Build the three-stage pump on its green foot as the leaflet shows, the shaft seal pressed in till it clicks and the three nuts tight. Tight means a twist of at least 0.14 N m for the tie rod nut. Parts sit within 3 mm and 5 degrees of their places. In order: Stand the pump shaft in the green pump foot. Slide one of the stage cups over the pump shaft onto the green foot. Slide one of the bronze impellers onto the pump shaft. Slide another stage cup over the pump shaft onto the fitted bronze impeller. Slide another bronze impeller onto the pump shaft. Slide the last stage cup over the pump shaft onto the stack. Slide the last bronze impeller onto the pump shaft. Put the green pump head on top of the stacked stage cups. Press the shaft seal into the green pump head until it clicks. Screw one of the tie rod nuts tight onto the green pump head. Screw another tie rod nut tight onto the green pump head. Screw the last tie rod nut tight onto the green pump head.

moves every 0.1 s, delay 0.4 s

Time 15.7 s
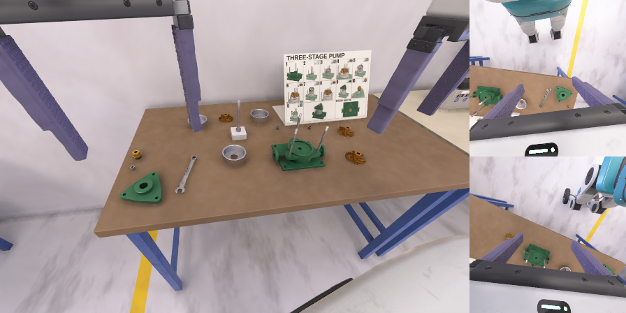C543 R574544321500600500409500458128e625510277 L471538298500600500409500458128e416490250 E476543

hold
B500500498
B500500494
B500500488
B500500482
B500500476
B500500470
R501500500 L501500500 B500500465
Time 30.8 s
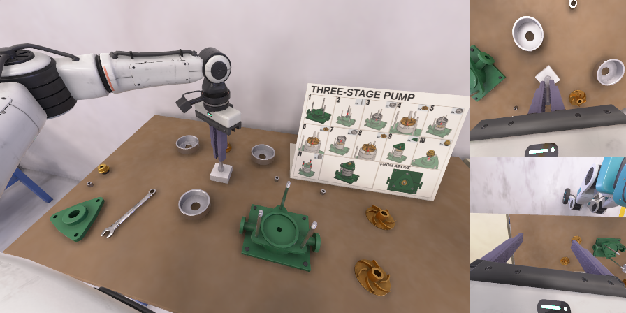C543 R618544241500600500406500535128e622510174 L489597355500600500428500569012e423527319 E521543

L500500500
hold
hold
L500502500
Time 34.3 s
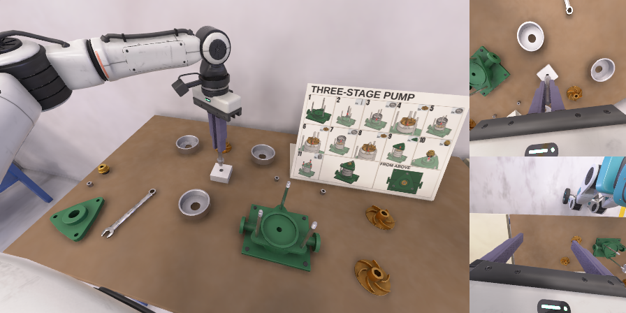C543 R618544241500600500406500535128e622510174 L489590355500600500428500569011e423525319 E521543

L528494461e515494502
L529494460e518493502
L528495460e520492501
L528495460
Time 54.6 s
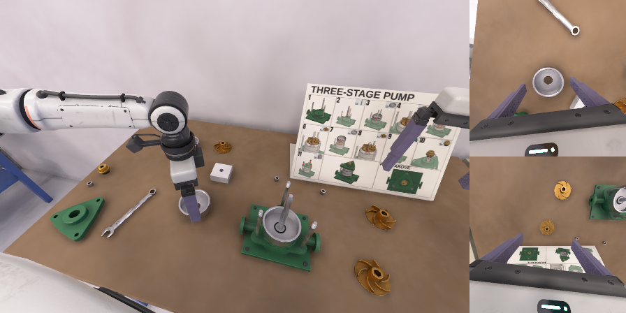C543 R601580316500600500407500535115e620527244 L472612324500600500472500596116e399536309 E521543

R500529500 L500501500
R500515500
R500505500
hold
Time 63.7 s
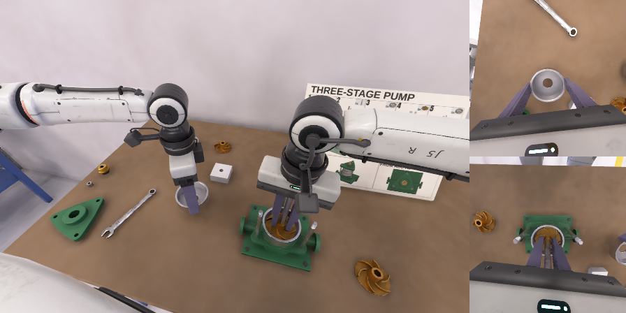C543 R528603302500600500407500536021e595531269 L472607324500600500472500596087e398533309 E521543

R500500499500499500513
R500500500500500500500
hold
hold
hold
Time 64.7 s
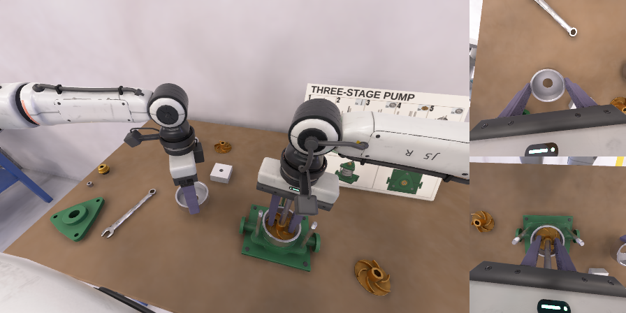C543 R528603302500600500407500536034e595531269 L472607324500600500472500596087e398533309 E521543

R500452500 L508491496
R503454498500500500505e498474494 L517482493
R516465492 L526475490
R529479487 L531470488e527484513
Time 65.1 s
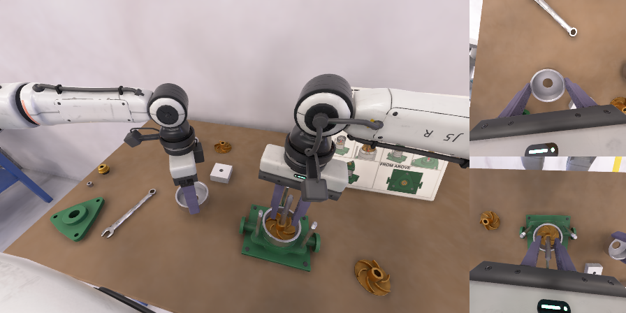C543 R528590302500600500407500536034e595523268 L472607324500600500472500596087e399533309 E521543

R537498483 L534468487e530479512
R540513482 L534467487
R539523482 L533468487
R537527483499500499504 L533468487
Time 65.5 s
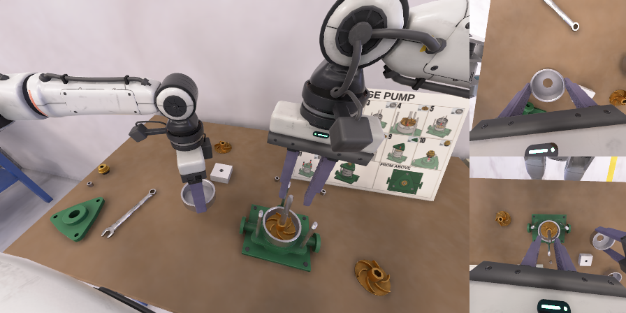C543 R532572300500600500407500536039e600516262 L480599321500600500472500596087e408529314 E521543

R535529483 L533468487
R534530484 L533468487
R534530485 L535469486
R534531485500500500504e521515466 L536473485e536480497
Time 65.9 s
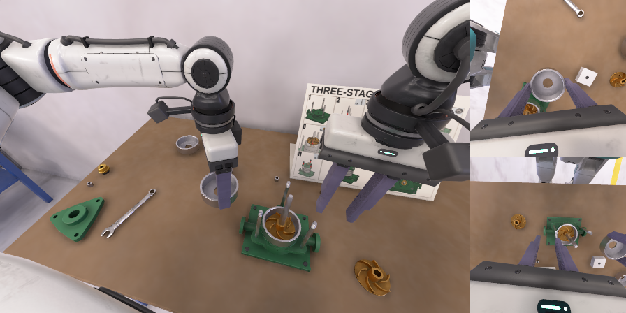C543 R550579292499600500407499536043e614522250 L495585315499600500472500596087e422520318 E521543

R533531485 L538481485
R530530486 L538490485
R520527490 L532497488
R510523495 L523500491
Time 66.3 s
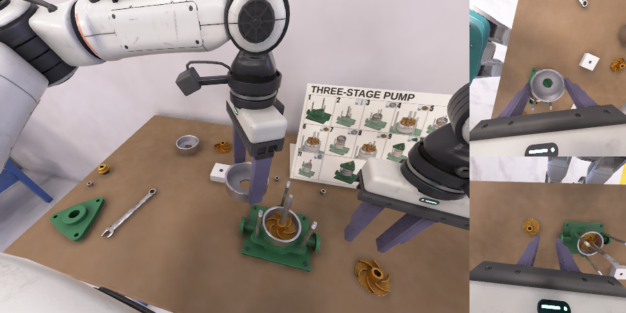C543 R565592285500600500407500536047e625531236 L511571309499600500472500596087e439512318 E521543

R504513498 L511501495
R501503500 L503499499
hold
L500499500
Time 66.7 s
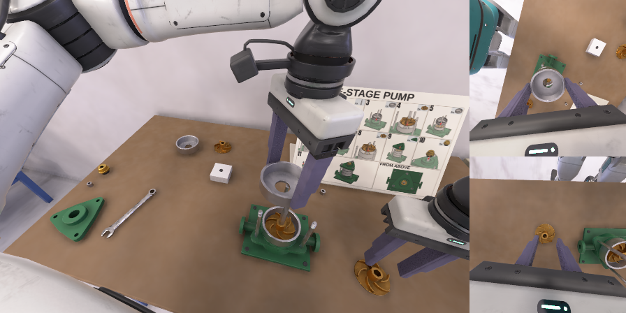C543 R576605280499600500407500536047e629537227 L526568303499600500472500596087e453509316 E521543

R500501500
R501510501 L500504500
R501518501 L500510500
R501518501 L500518500
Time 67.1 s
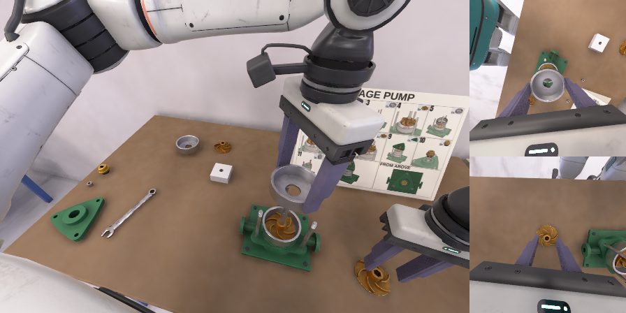C543 R576607280500600500407500536047e629537226 L528568302500600500472500596087e454509316 E521543

R501515500 L499524500e498508503
R500510500 L499531500e498511504
R500505500500500500460 L500534500e500515505
R500502500500500499460 L500535499e501517505
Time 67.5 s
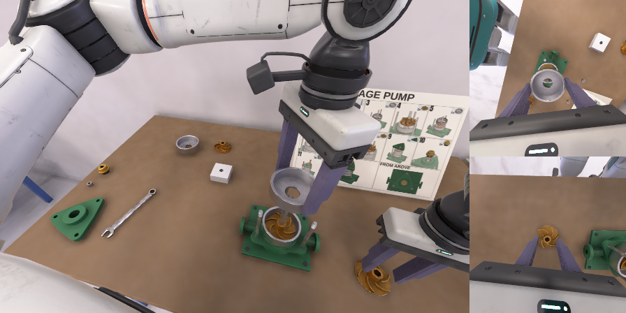C543 R577613280500600499407500536047e629540227 L528572302500600500472500596087e454512317 E521543

R500501500501500500460 L500533500e501515504
L500526500
R500499500500500500500 L500517500
R500499500500500500468 L500510500
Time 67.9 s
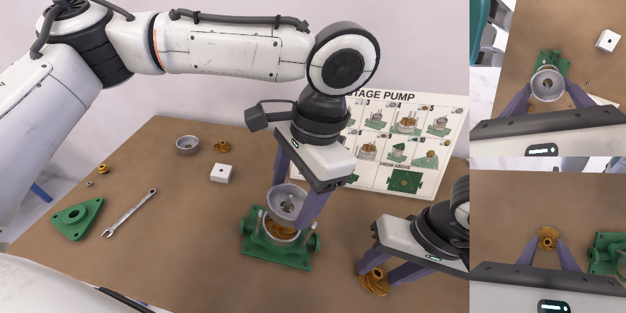C543 R577616281500600500407500536047e629541227 L528587302500600500472500596087e454518319 E521543

L500507500
hold
L500500499
hold
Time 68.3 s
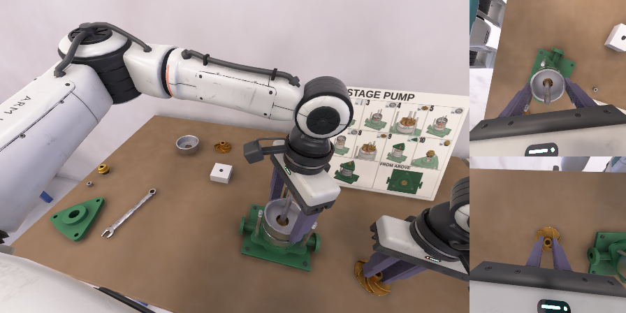C543 R577617281500600500407500536021e629541227 L528598302500600500472500596087e455523320 E521543

R500498500
R500489500
R500479500
R500477499
R500480500
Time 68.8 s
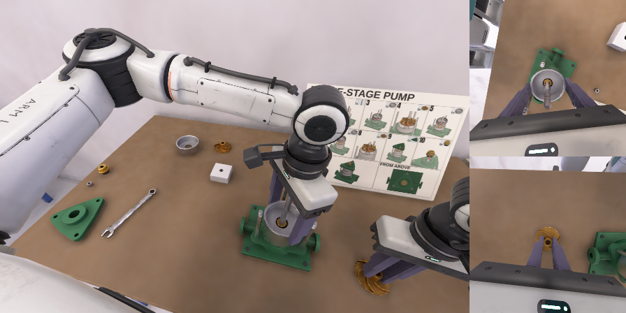C543 R577617281500600500407500536021e629541227 L528599302500600500472500596087e455523320 E521543

R500488500
hold
hold
hold
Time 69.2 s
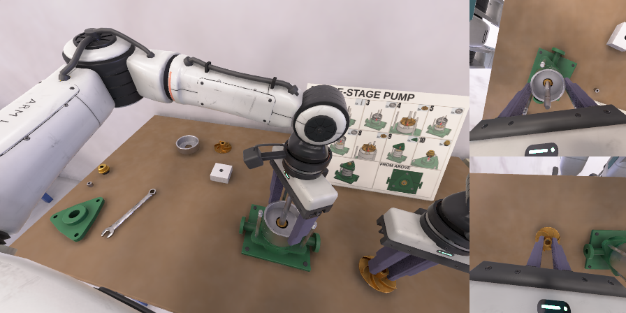C543 R577608280500600501407500536021e629537226 L528599302500600500472500596087e455523320 E521543

L499501500500500499514
L499501500500500499513
L499501500500500500500
hold
hold
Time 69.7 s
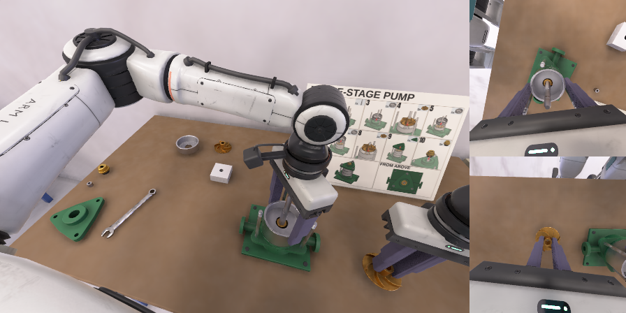C543 R577607281500600500407500536021e629537226 L528599302500600500472500596087e455523320 E521543

hold
L501493500
L501479500
L500465500
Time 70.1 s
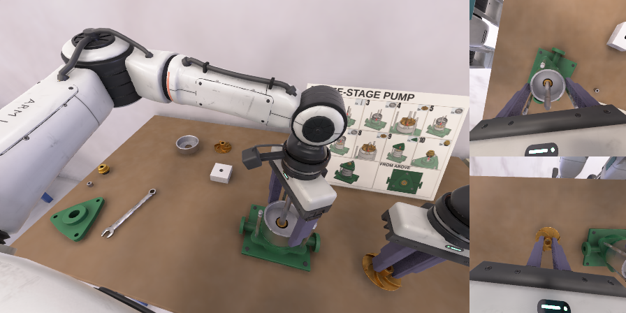C543 R577607281500600500407500536021e629537226 L527599302500600500473500596100e455523320 E521543

L500456500
L497454504500498500500e495476494
L491457511500496500500
R495494502500501500500 L483469521500493499505
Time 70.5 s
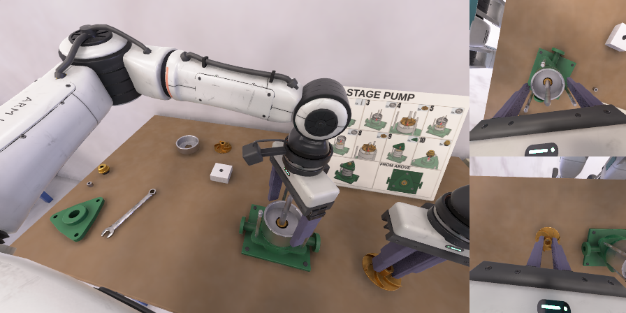C543 R577607280500600500407500536021e629537226 L528593302500600500472500596100e454520319 E521543

R487483506500503500500 L474485531501490499500
R479473510500505499500e491485523 L469498537501488499503
R473466512500507500500e487478527 L468506539501487498500
R470462513500508500500e484477529 L469511539502487498500
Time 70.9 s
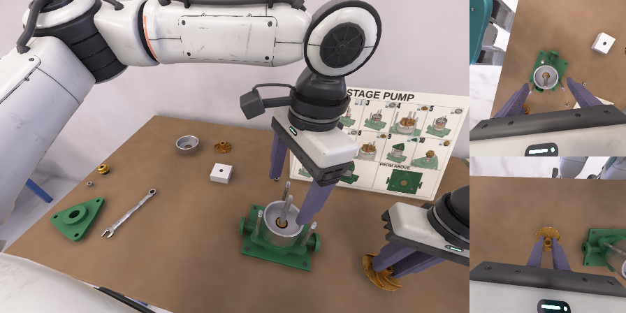C543 R577607281500600500407500536021e629537227 L525574306501600500468500595100e448512318 E521543

R469460513500507500500 L469514538502487499500
R469461514500507500500 L469516538502488499503e473509498
R468462514500508501500 L469517538502488499500e474510497
R466464515500509501500 L470516537502487499505e475510496
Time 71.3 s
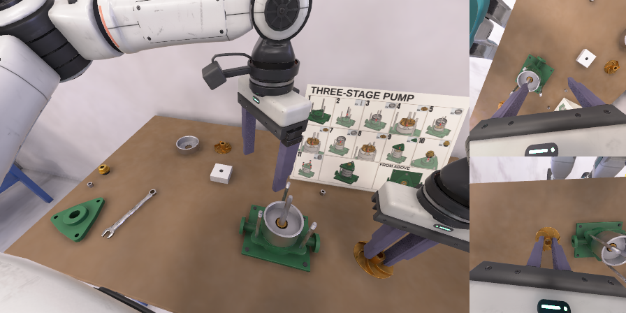C543 R567593285500600501410500544021e623528238 L511573322504600502451500587104e432515318 E521543

R463468516500509500500 L470515537502487499500e479510496
R460476517500509500500 L470515538502488499506e481510496
R457485519500510500500 L469516538502488499500e483510496
R461494518501510500500 L469516537502487499500e485509496
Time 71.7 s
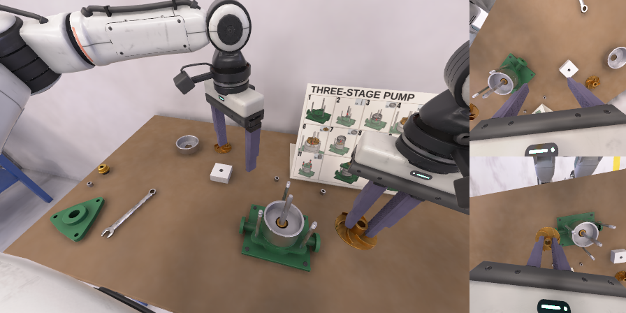C543 R553576291500600500416500555021e613518251 L498580339505600505435499576103e420520317 E521543

R469500514501508501500 L470516537503487499500
R481502509501505501500 L470516537503488499503
R492501504 L470515538502488499500
L469515538502487499500
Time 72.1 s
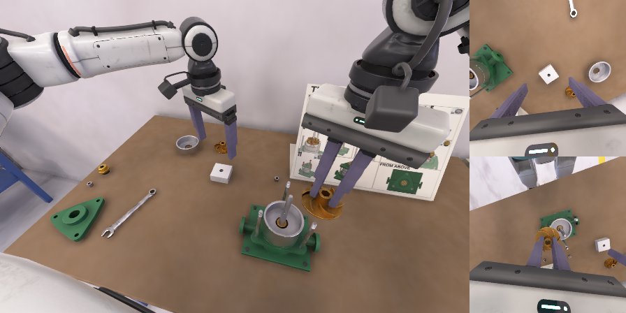C543 R534567299501600499426501567021e596511263 L484588356505599508421499562109e413524315 E521543

L470515537503487499500
L470516537503488499503e501506501
L470516537502488499500e505505502
L476517530502490499500
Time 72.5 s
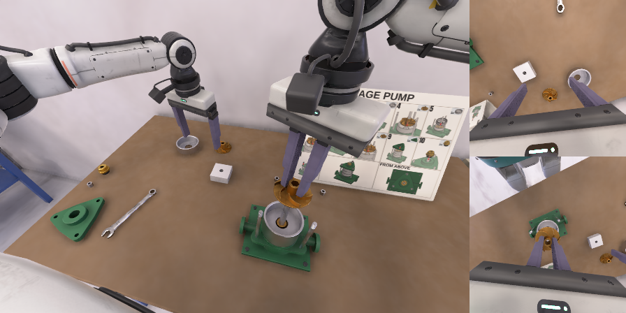C543 R527568302500600500430500571021e592511265 L470595373505599512411499545112e410529315 E521543

L486520519502494499500
L494517509502497500500
L498508503
hold
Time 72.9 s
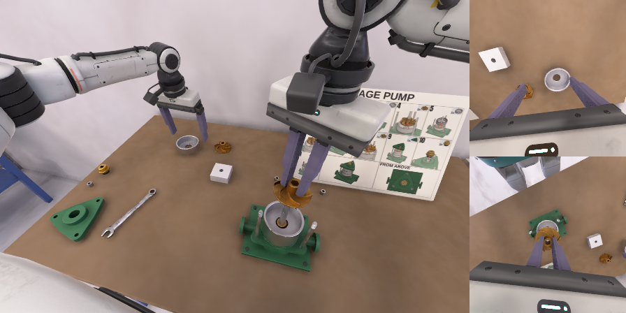C543 R527568302500600500430500571021e592511265 L456602389504599516404500528115e412532316 E521543

hold
R500504500 L500509500
R500509500 L500519501
R500510500 L501520501
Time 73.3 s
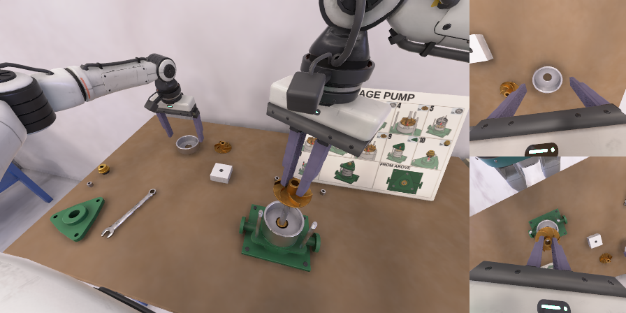C543 R527568302500600500430500571021e592511265 L454608392504598517403500524115e412535316 E521543

R500508499 L501515500
R500508499 L500510499
R500511500 L500505500500500500460
R500518500 L500502500499500500460
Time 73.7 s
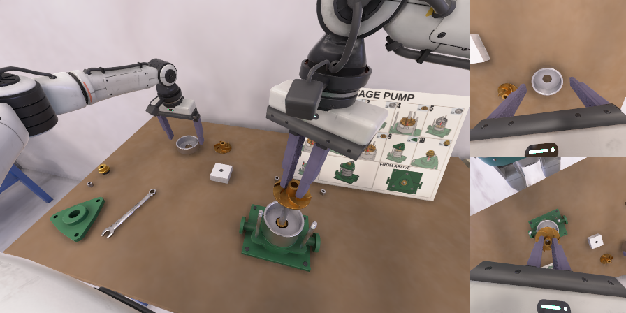C543 R527570302500600500430500571021e592513266 L454613393504598517403500524115e413537317 E521543

R500524500 L500501500500500500460
R500522500 L500500500500500500500
R500517500
R500511500 L500500500500500500460
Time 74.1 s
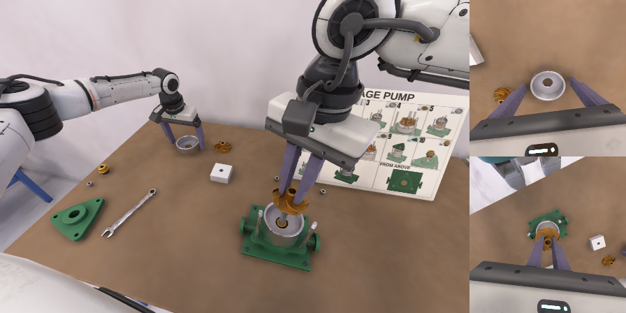C543 R527575302500600500430500571021e593516266 L454617393504598517403500524115e414539317 E521543

R500509500 L500500500500500500490
R500513500 L500500500500500500490
R500518500 L500500500500500500490
R500519499
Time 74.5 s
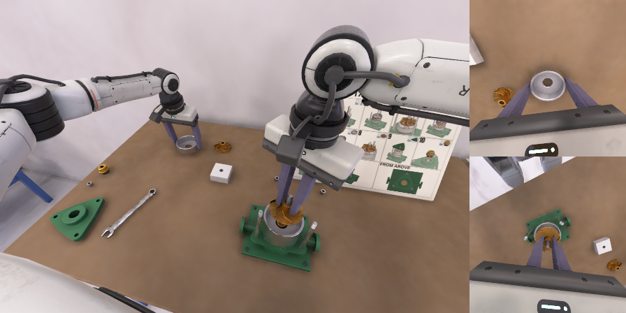C543 R527584302500600500430500571021e594520267 L454617393504598517403500524087e414539317 E521543

R500517500 L500499500
R500513500 L500490500
R500509499 L500479500
R499504499 L501474500
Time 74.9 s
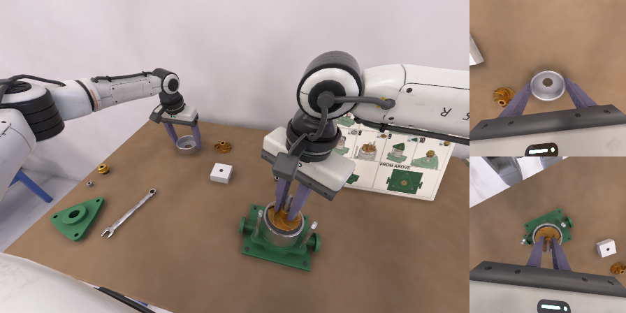C543 R527591302500600500430500571021e594523268 L454617393504598517403500524087e414539317 E521543

L500476499
L500485500
Le501494500
hold
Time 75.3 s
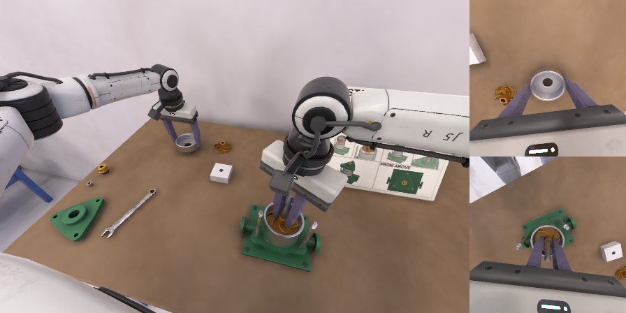C543 R527597302500600500430500571021e594526268 L454611392504599517403500524087e413536317 E521543

hold
R500500499499500500514
R500500499499500500513
hold
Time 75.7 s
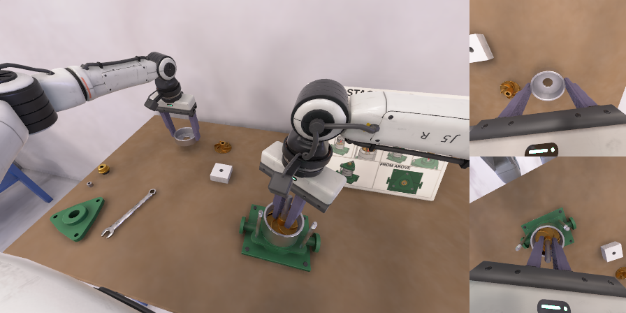C543 R527597302501600500430500571021e594526268 L454607392504599517403500524087e413534317 E521543

hold
R500500500
hold
R500498500 L501498498
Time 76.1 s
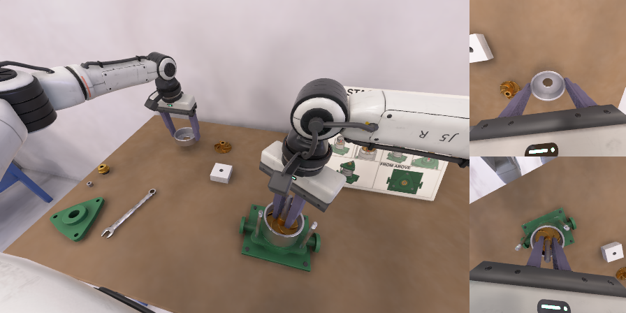C543 R527597302501600499430501571025e594526268 L454607393504599517403500524087e413534317 E521543

R500486500 L507494491
R500472500e500482496 L514489482
R501460499 L522484473
R502454499 L526482466
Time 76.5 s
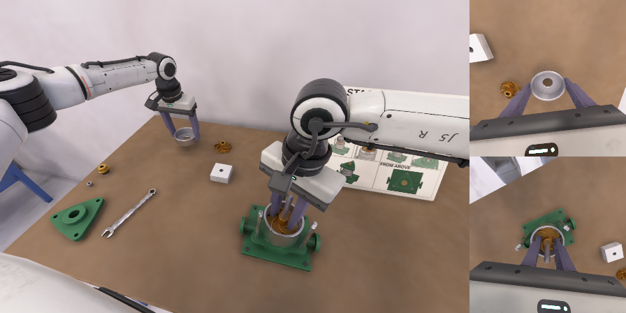C543 R527597302501600499430501571034e594526268 L454607392504598517403500524087e413534316 E521543

R511457500 L529481464
R522465500 L529481463
R535480501 L530480463e501489499
R546495501 L531480463e505485500
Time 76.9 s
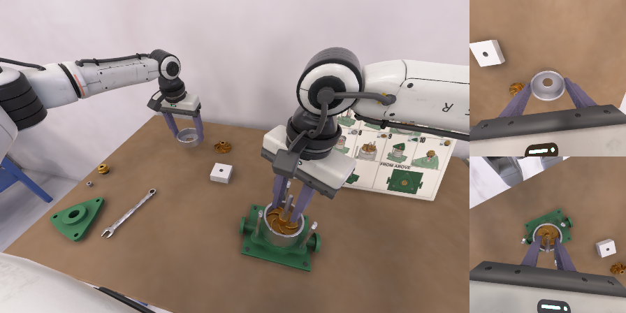C543 R527583302500600500430501571034e594517266 L461602383504598517403499524087e409531315 E521543

R551501500500500500500 L531480463
R551502501 L530481463
R550502501 L530480463
R550502500 L530480463
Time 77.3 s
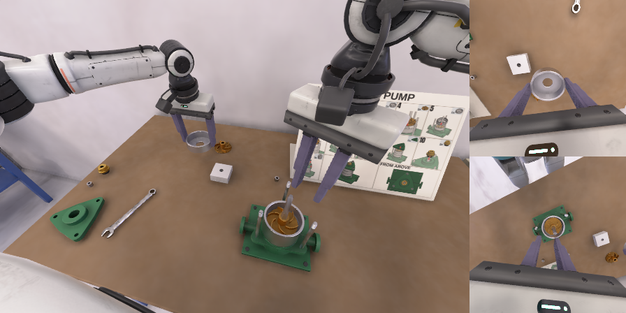C543 R539570302500600500430500571034e603514259 L475594367504598518403500524087e410526314 E521543

R551502501e520505476 L530480463
R551502501e518504476 L530481463
R549501501 L529481464
R545502500 L529481464e524484502
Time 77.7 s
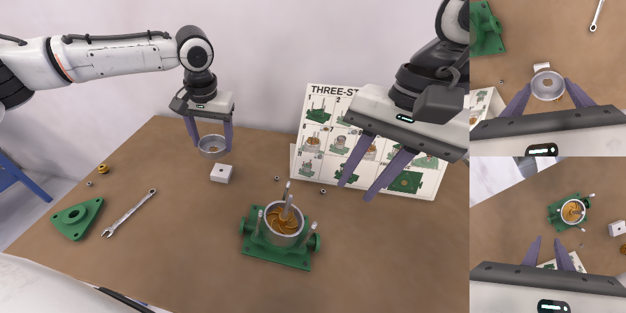C543 R562571303500600500430500571034e615519248 L488586351504598517403500524087e415521316 E521543

R536502500 L530480464e527481500
R525501500 L530480463e529482499
R513500500 L529481463e530484498
L529483464e532484496
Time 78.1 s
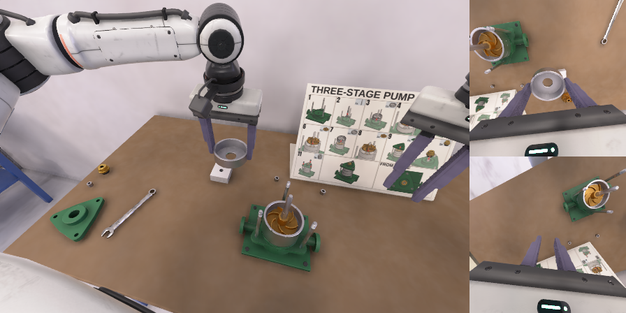C543 R584572303500600500430500571034e622521239 L501578335504598517403499524087e425515317 E521543

L530488463e533486495
L529493464e533488494
L524497471
L518500479
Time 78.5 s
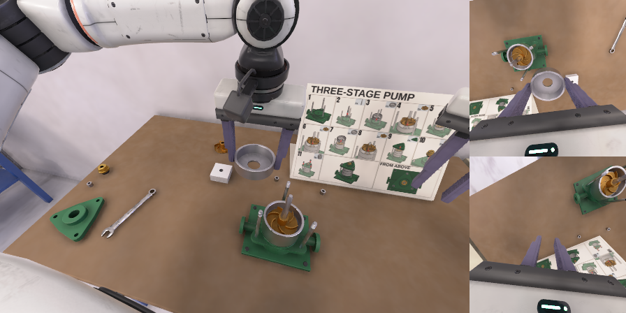C543 R594572303500600499430500571034e623522237 L514570318504598517403499524087e439507316 E521543

L509501489
hold
hold
L500498500
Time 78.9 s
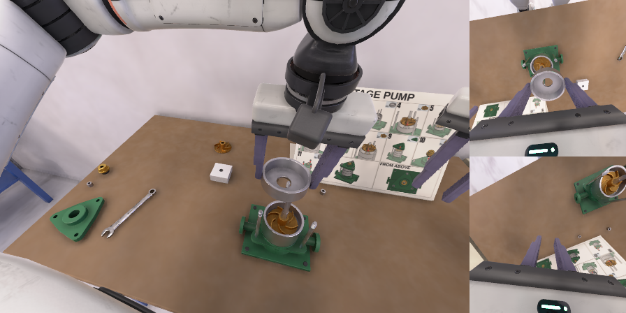C543 R593572304500600500430500571034e623522237 L526567304503598517403499524087e452503314 E521543

L500499499
L500504500
L499511500
L499520500
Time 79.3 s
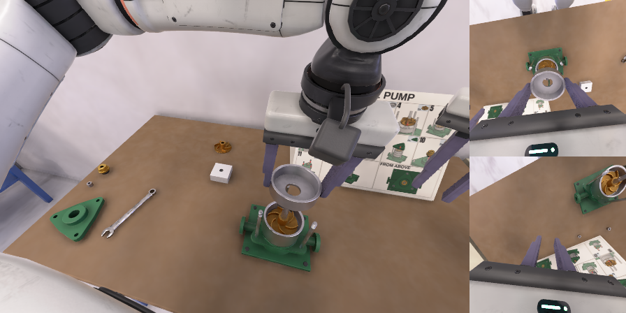C543 R593572303500600500430500571034e623522237 L528568302504598517403500524087e453503314 E521543

L500527500
L500532500
L500534500e503513505
L500528500e502510504
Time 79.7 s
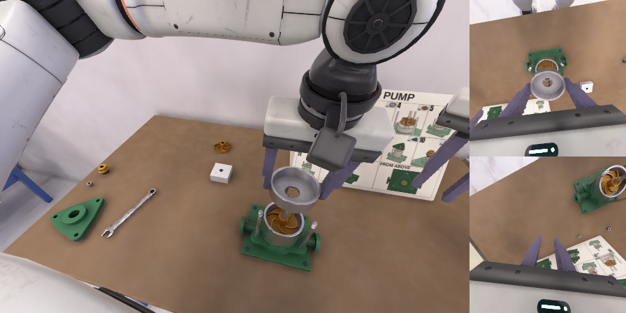C543 R593572304500600500430500571034e623522237 L527572302504598517403500524087e453506315 E521543

L500519499e502509503
L500512499e501506502
L500508500e500503501
L500503500
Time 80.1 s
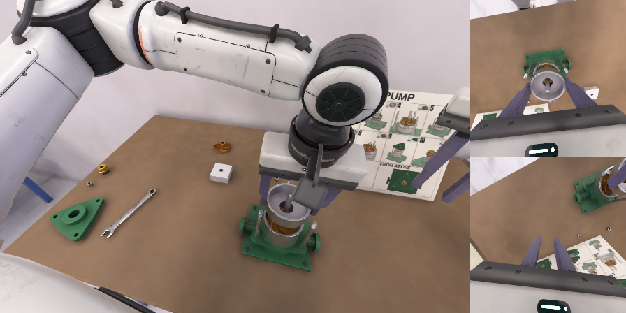C543 R593572303500600500430500571034e623522237 L527587302504598517403500524087e455512317 E521543

hold
hold
L500501500500500500514
L500501500500500500513
